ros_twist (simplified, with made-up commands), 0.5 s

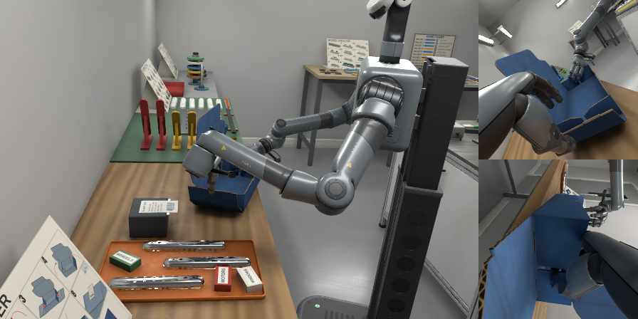R 543 -131 41, 81 27 -52, -19 96 20, 0, tips 17 41 122, 25 60 122, 6 56 125, -14 59 121. L 525 243 148, 7 -42 -90, -14 89 -43, 61, tips 17 -7 124, 27 -84 125, 6 -84 124, -16 -84 121. Base. Camera 173 1364 693, 22 -90 -37, -97 -26 5

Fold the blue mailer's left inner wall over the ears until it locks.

right_twist: {linear: {x: 0.000, y: 0.000, z: 0.000}, angular: {x: 0.00, y: 0.00, z: 0.00}}
right_gripper: {position: 0.000}
right_thumb: {thumb_x: 0.000, thumb_y: 0.000, thumb_z: 0.000}
right_index: {index_x: 0.000, index_y: 0.000, index_z: 0.000}
right_middle: {middle_x: 0.000, middle_y: 0.000, middle_z: 0.000}
right_ring: {ring_x: 0.000, ring_y: 0.000, ring_z: 0.000}
left_twist: {linear: {x: -0.002, y: 0.088, z: -0.038}, angular: {x: -0.35, y: -0.08, z: 0.16}}
left_gripper: {position: 0.058}
left_thumb: {thumb_x: 0.000, thumb_y: -0.002, thumb_z: 0.000}
left_index: {index_x: 0.000, index_y: 0.000, index_z: 0.000}
left_middle: {middle_x: 0.000, middle_y: 0.000, middle_z: 0.000}
left_ring: {ring_x: 0.000, ring_y: 0.000, ring_z: 0.000}
cmd_vel: {linear: {x: 0.000, y: 0.000}, angular: {z: 0.000}}
